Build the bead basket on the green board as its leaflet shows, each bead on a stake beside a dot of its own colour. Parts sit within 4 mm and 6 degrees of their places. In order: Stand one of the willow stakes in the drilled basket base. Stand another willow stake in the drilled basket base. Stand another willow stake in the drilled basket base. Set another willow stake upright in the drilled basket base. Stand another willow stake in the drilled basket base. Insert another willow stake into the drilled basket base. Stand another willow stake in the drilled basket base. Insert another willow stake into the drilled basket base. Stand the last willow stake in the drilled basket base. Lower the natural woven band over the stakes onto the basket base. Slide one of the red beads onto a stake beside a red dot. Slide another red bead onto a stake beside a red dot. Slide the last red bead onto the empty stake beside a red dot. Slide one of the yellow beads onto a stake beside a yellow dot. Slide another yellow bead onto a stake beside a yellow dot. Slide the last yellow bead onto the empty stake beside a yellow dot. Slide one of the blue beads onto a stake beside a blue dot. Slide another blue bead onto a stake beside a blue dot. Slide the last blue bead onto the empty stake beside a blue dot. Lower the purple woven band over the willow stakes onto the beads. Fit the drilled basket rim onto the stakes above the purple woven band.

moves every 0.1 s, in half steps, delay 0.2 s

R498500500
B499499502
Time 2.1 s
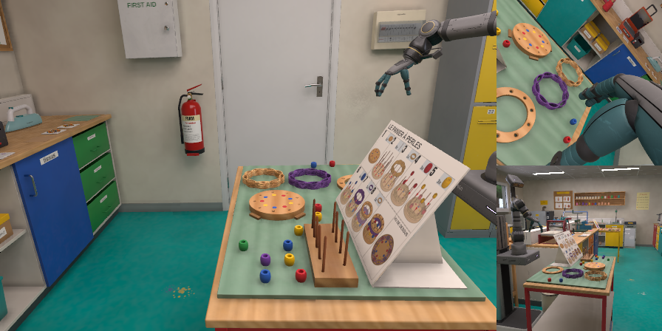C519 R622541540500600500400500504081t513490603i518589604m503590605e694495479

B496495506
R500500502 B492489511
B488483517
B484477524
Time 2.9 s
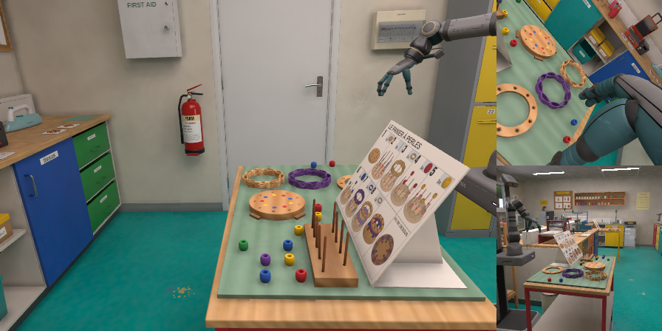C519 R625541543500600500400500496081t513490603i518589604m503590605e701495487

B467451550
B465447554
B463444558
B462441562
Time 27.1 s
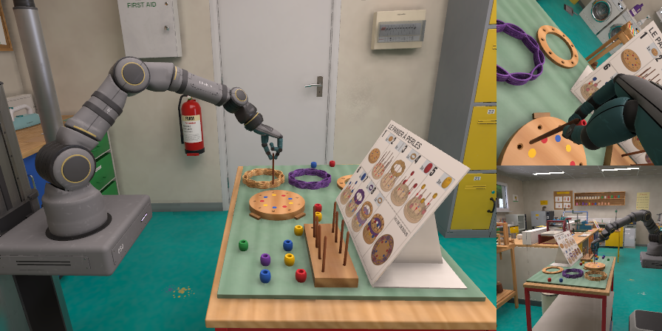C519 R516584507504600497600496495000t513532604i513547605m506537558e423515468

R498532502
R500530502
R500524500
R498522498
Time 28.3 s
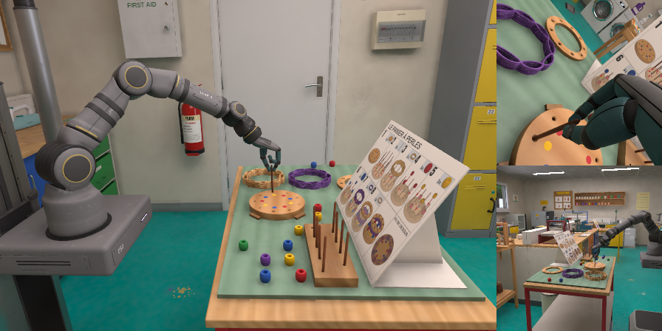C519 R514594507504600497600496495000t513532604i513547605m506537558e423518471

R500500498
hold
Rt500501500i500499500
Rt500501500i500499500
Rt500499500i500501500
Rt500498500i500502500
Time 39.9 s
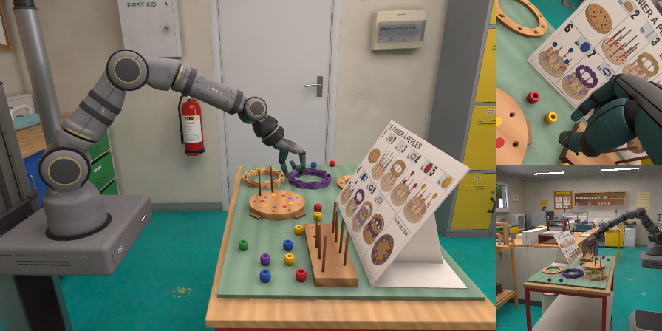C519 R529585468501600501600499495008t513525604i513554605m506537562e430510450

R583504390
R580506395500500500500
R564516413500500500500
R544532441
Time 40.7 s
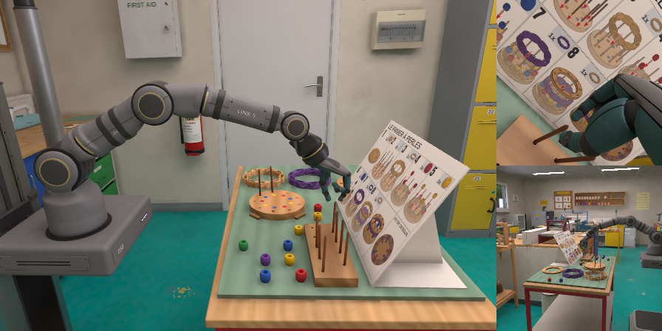C519 R550591440500600500600500495008t513525604i513554605m506537562e447527436

hold
hold
hold
hold
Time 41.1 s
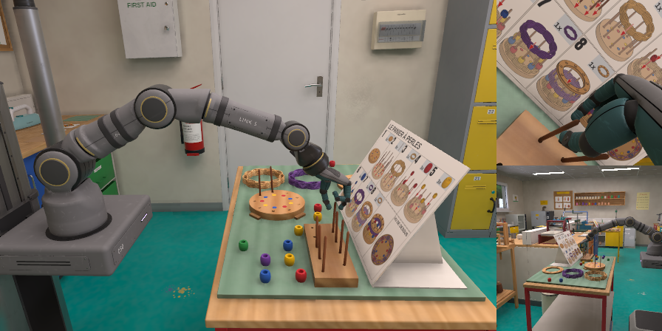C519 R550596440500600500600500495008t513525604i513554605m506537562e448529435

hold
hold
R498498500
hold
hold
R500500500
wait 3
R500498500
R502498500t500501500i500498500
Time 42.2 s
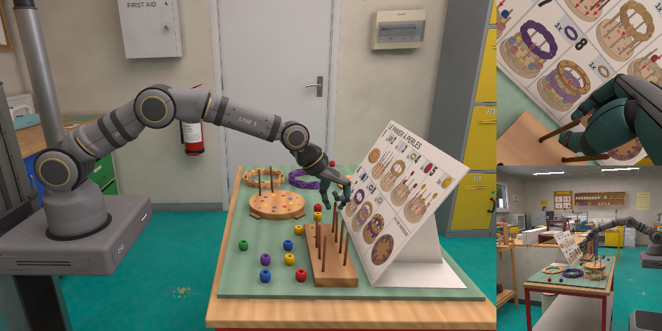C519 R550596440500600500600500495008t513525604i513554605m506537562e448529436

Rt500504500i500496500
hold
Ri500496500
Rt499503500i500497500
Rt500501499
Rt500503499i501496499m500500498
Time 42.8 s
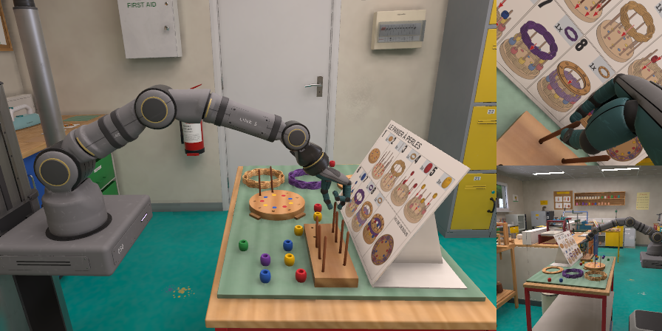C519 R550596441500600500600500495003t513528604i513550605m506537562e448529436

Rt500500501i500501500m500500501
Rt500502500i500497499m500500499
Rm500500498
hold
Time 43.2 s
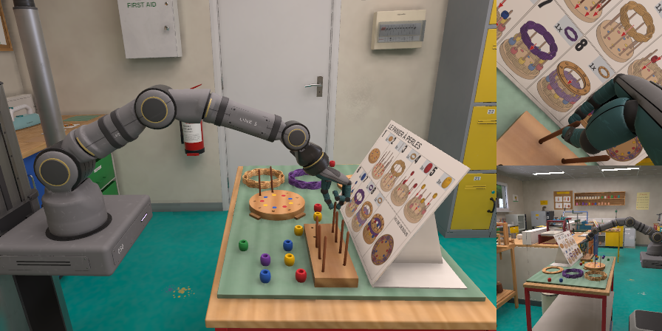C519 R551596441500600500600500495000t513530604i514548605m506537561e448529436

Rm500500497
hold
hold
R500480498
R500458500m500500499
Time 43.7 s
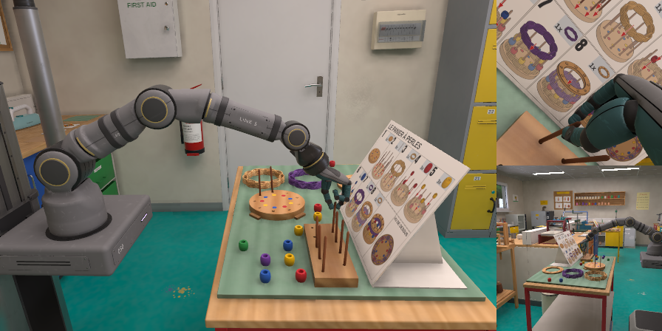C519 R551596441500600500600500495000t513530604i514547605m506537558e448529436

R497426506
R492412519
R479428555500496500500
R465458593500492500500
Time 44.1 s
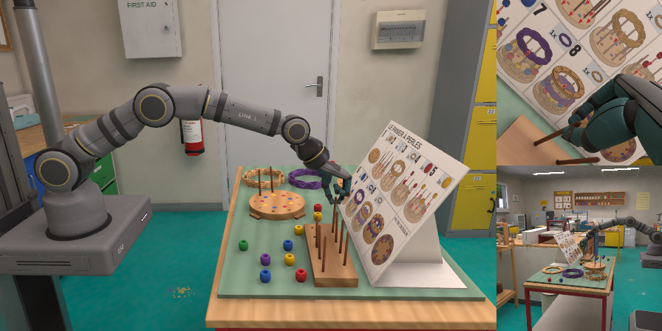C519 R551591441500600500600500495000t513530604i514547605m506537558e447528436

R455486624500490498500
R451500635502490498500
R449504637502490498500
R449504637502488498500
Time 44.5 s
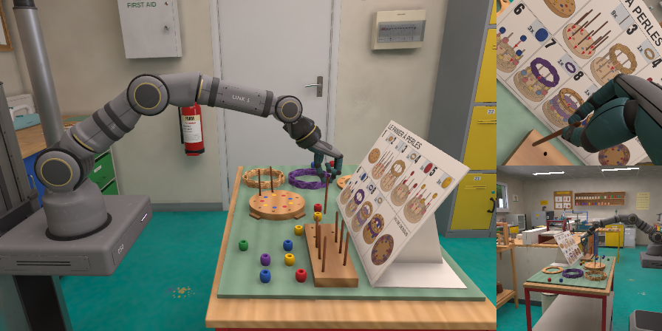C519 R546582453501600500600499498000t513530604i514547605m506537557e443522441

R449504637502488498500
R448504639502488498500
R449504637504490499500
R449504633502490498500
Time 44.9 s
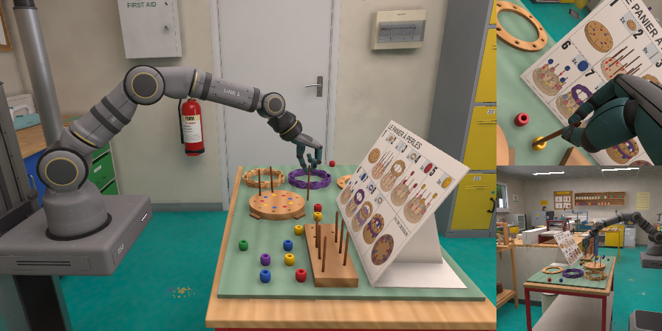C519 R538583475502600501600498504000t513530604i514547605m506537557e438518449

R457502616502490498500
R466502591502492498500
R479502557
hold
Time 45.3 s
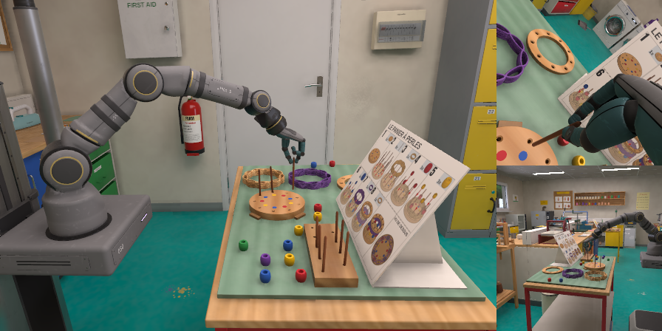C519 R530583497503600503599497510000t513530604i514547605m506537557e434518458

hold
hold
hold
hold
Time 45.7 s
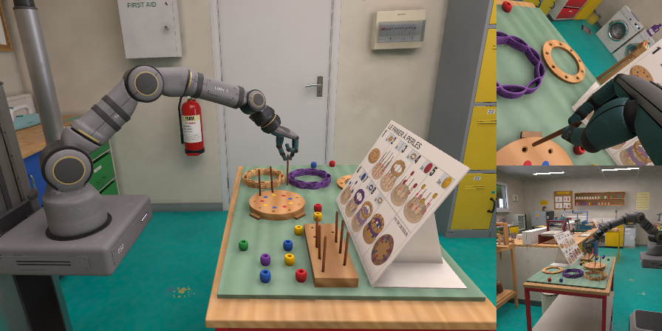C519 R528584505503600504599496512000t513530604i514547605m506537557e433519461

hold
R501498496
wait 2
R498512498
R498524500
R498530500
R498528500
R498524498
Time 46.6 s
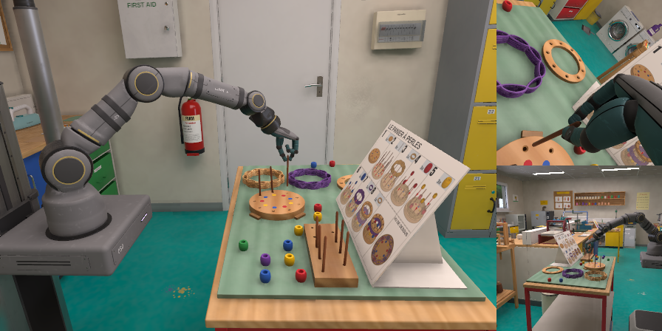C519 R528585504503600504599496512000t513530604i514547605m506537557e433519461

R498522498
R500520498
R498520498
R498520500
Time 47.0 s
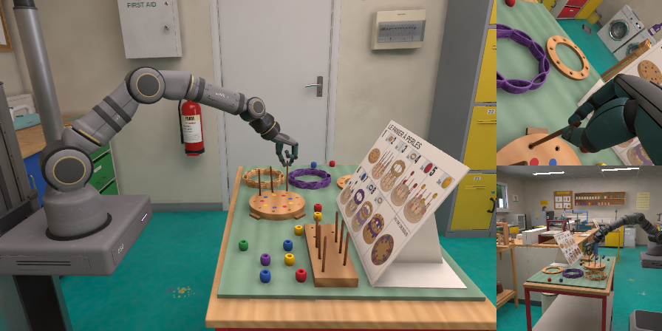C519 R527590505503600504599496512000t513530604i514547605m506537557e434520462

R496520501
R496516501
hold
hold
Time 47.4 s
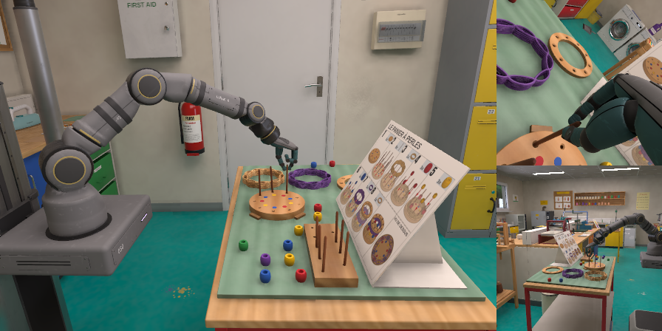C519 R527593505503600504599496512000t513530604i514547605m506537557e434521463

hold
hold
Ri500499500
Rt501500500i500499500
Rt500499500i500501500
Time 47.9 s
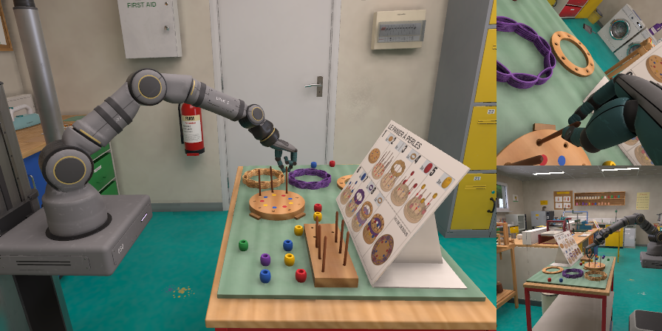C519 R527594505503600504599496512000t513530604i514547605m506537557e434521463

Rt500498500i500502500
Rt500497500i500503500
Rt500497500i500504500
Rt500497500i499504500m500500502
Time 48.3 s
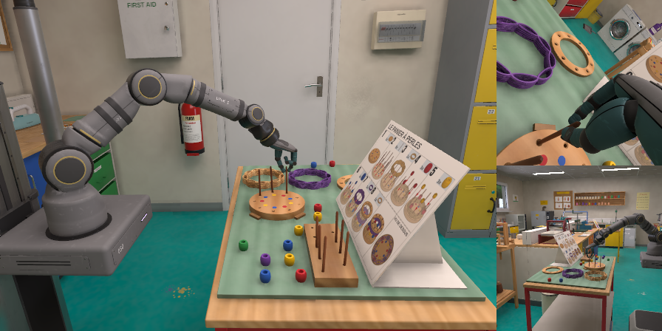C519 R527594505503600504599496512001t513529604i514548605m506537557e434521463

Ri499504500
Rt500498500m500501503
Rm500500502
R500484498i500501501
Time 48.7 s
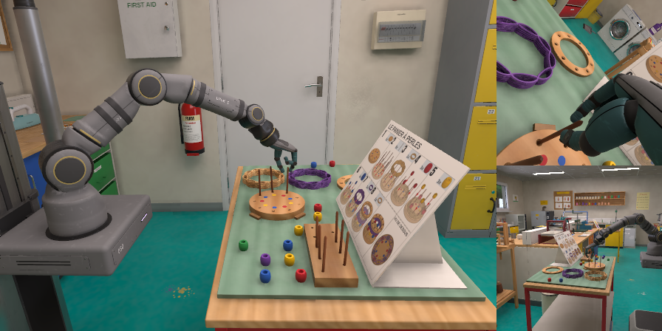C519 R527594505503600504599496512006t513526604i513552605m506537559e434521463

R500458498m499500501
R506440479i500501500m499500501
R515440444498504500500
R527458405498506502500m500500501
